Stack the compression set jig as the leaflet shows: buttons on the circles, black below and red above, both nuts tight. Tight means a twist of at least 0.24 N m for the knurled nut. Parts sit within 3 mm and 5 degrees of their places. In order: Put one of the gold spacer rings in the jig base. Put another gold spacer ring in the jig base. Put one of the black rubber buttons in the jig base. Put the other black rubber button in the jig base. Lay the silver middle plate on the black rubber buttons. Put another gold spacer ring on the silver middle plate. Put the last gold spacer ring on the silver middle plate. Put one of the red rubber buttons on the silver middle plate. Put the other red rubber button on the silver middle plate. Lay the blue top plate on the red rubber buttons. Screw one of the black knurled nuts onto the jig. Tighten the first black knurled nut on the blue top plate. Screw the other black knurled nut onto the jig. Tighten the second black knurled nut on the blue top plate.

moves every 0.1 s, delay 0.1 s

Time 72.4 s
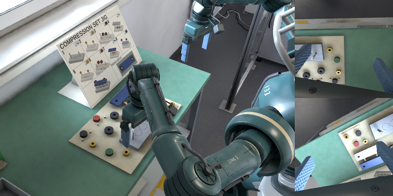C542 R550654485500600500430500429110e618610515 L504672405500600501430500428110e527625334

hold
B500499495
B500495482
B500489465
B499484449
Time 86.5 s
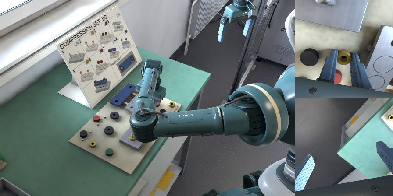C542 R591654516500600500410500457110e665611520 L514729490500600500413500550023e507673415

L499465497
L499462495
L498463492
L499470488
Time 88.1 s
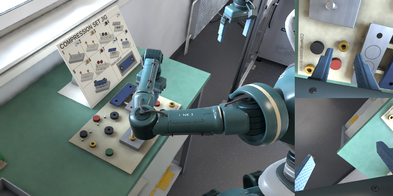C542 R591654516500600500410500457110e665611520 L514718489500600500413500550038e507670414

hold
L500501500
hold
L500502500
L501511500
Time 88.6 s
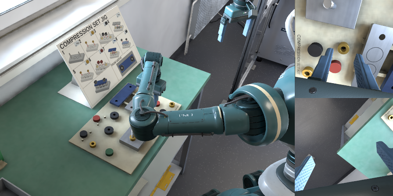C542 R591654516500600500410500457110e665611520 L514720489500600500413500550038e507671414

L501521499
L501524499
L500519500
L500511500
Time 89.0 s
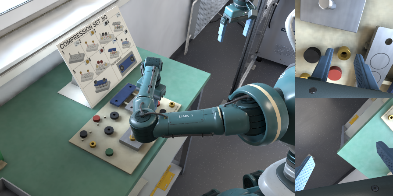C542 R591654516500600500410500457110e665611521 L514727489500600500413500550038e508674414

hold
hold
L500499500500500500476
hold
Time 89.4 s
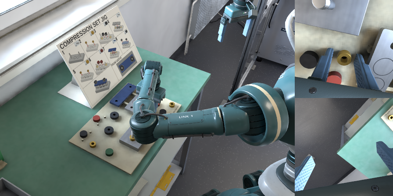C542 R591654516500600500410500457110e665611521 L514729489500600500413500550036e508674414

L500499500
L500499500
hold
hold
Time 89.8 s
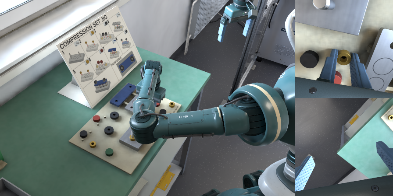C542 R591654516500600500410500457110e665611521 L514729489500600500413500550023e508674414

hold
L500488500
L500476500
L500465498
L499462495
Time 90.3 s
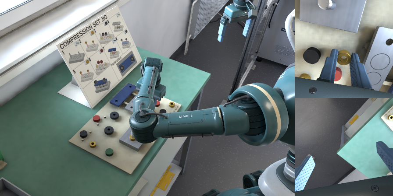C542 R591654516500600500410500457110e665611520 L514722489500600500413500550023e507671414

L499463492
L498469489
L497478484
L497485479
